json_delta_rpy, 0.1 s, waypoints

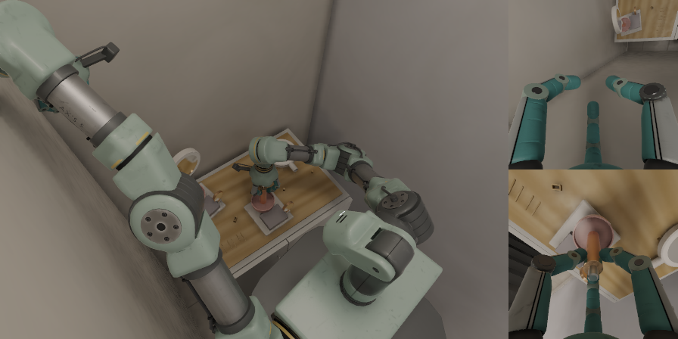R 455 -188 151, 1 1 -100, 10 -100 -1, 20, tips 0 -18 147, 15 9 147, -16 9 146. L 584 153 772, 41 -20 -89, -89 -30 -34, 40, tips 0 28 147, 24 -14 146, -24 -14 147. Base. Camera 36 236 1265, 38 -35 -86, -69 -72 -2

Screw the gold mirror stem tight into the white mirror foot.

{"right": {"position": {"x": 0.2, "y": -0.5, "z": -1.5}, "rotation": {"roll": -0.4, "pitch": 0.0, "yaw": -31.1}, "grip": 0.03, "thumb": {"thumb_x": 0.0, "thumb_y": 20.5, "thumb_z": -10.2}, "index": {"index_x": -23.3, "index_y": -14.2, "index_z": -15.3}, "middle": {"middle_x": 22.3, "middle_y": -12.9, "middle_z": -14.2}}, "left": {"position": {"x": 0.0, "y": 0.1, "z": -0.6}, "rotation": {"roll": -0.3, "pitch": 0.2, "yaw": 0.0}, "index": {"index_x": 0.3, "index_y": -0.1, "index_z": 0.1}, "middle": {"middle_x": -0.3, "middle_y": 0.0, "middle_z": -0.4}}, "base": {"forward": 0.2, "left": 0.2, "turn_left": 0.0}}
